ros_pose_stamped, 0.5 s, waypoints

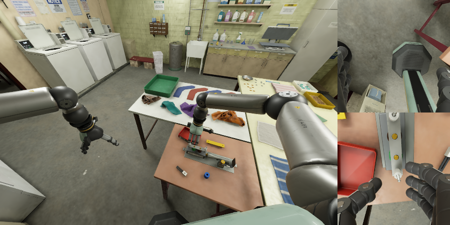R 536 -248 1013, -6 3 -100, -87 48 6, 36, tips 0 -27 145, 23 25 146, 0 26 147, -23 26 147. L 499 285 1131, 0 0 -100, 0 -100 0, 126, tips 0 76 145, 23 -74 147, 0 -74 147, -23 -74 147. Base. Camera 138 -12 1661, 72 -12 -69, -16 -99 0
right_pose: {position: {x: 0.5359, y: -0.2475, z: 1.0127}, orientation: {x: 0.509, y: -0.860, z: -0.026, w: 0.017}}
right_gripper: {position: 0.0355}
right_thumb: {thumb_x: 0.0000, thumb_y: -0.0274, thumb_z: 0.1451}
right_index: {index_x: 0.0230, index_y: 0.0254, index_z: 0.1463}
right_middle: {middle_x: 0.0000, middle_y: 0.0258, middle_z: 0.1468}
right_ring: {ring_x: -0.0230, ring_y: 0.0257, ring_z: 0.1468}
left_pose: {position: {x: 0.4988, y: 0.2848, z: 1.1314}, orientation: {x: 1.000, y: 0.000, z: -0.001, w: 0.000}}
left_gripper: {position: 0.1261}
left_thumb: {thumb_x: 0.0000, thumb_y: 0.0757, thumb_z: 0.1449}
left_index: {index_x: 0.0230, index_y: -0.0741, index_z: 0.1465}
left_middle: {middle_x: 0.0000, middle_y: -0.0741, middle_z: 0.1465}
left_ring: {ring_x: -0.0230, ring_y: -0.0741, ring_z: 0.1465}
base: {forward: 0.0000, left: 0.0000, turn_left: 0.000}

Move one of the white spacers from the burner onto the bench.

right_pose: {position: {x: 0.5346, y: -0.2288, z: 0.9674}, orientation: {x: 0.509, y: -0.860, z: -0.028, w: 0.016}}
right_gripper: {position: 0.0358}
right_thumb: {thumb_x: 0.0000, thumb_y: -0.0273, thumb_z: 0.1451}
right_index: {index_x: 0.0230, index_y: 0.0249, index_z: 0.1462}
right_middle: {middle_x: 0.0000, middle_y: 0.0256, middle_z: 0.1468}
right_ring: {ring_x: -0.0230, ring_y: 0.0255, ring_z: 0.1467}
left_pose: {position: {x: 0.4987, y: 0.2844, z: 1.1314}, orientation: {x: 1.000, y: 0.000, z: -0.001, w: 0.000}}
base: {forward: -0.0001, left: 0.0000, turn_left: 0.000}
